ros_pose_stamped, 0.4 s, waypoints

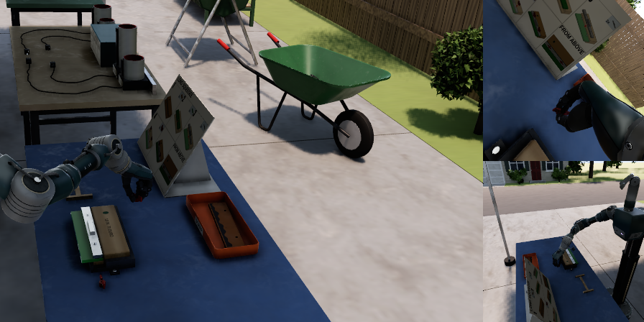R 601 -55 61, 4 1 -100, 92 40 5, 7, tips 15 35 124, 24 56 125, 7 57 125, -10 40 61, -21 39 55. Base. Camera 266 -1697 999, 34 84 -43, 94 -33 8
pose: {position: {x: 0.6012, y: -0.0549, z: 0.0612}, orientation: {x: 0.549, y: 0.836, z: 0.018, w: 0.014}}
gripper: {position: 0.0070}
thumb: {thumb_x: 0.0146, thumb_y: 0.0347, thumb_z: 0.1242}
index: {index_x: 0.0238, index_y: 0.0560, index_z: 0.1254}
middle: {middle_x: 0.0067, middle_y: 0.0574, middle_z: 0.1252}
ring: {ring_x: -0.0099, ring_y: 0.0401, ring_z: 0.0608}
little: {little_x: -0.0206, little_y: 0.0391, little_z: 0.0554}
base: {forward: 0.0000, left: 0.0000, turn_left: 0.000}

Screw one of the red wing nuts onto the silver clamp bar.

pose: {position: {x: 0.5474, y: -0.0735, z: 0.1013}, orientation: {x: 0.534, y: 0.838, z: 0.075, w: 0.079}}
gripper: {position: 0.0000}
thumb: {thumb_x: 0.0174, thumb_y: 0.0495, thumb_z: 0.1192}
index: {index_x: 0.0223, index_y: 0.0479, index_z: 0.1227}
middle: {middle_x: 0.0059, middle_y: 0.0494, middle_z: 0.1222}
ring: {ring_x: -0.0098, ring_y: 0.0410, ring_z: 0.0572}
little: {little_x: -0.0210, little_y: 0.0402, little_z: 0.0520}
base: {forward: 0.0000, left: 0.0001, turn_left: 0.000}
